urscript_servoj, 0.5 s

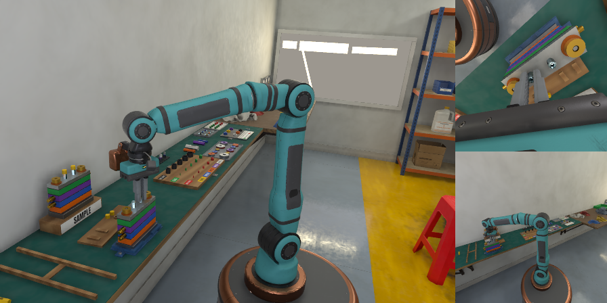R joints -22 -3 105 0 78 69, 585 209 938, 0 0 -100, 73 68 0, 10. Base. Camera 435 1218 1442, -11 -94 -32, -99 9 6
servoj([-0.3775, -0.0493, 1.8344, 0.0041, 1.3534, 1.2010])
rq_move(232)
set_base([0.000, 0.000, 0.0000])

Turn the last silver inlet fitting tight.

servoj([-0.3809, -0.0488, 1.8344, -0.0057, 1.3530, 2.3906])
rq_move(255)
set_base([0.000, 0.000, -0.0002])
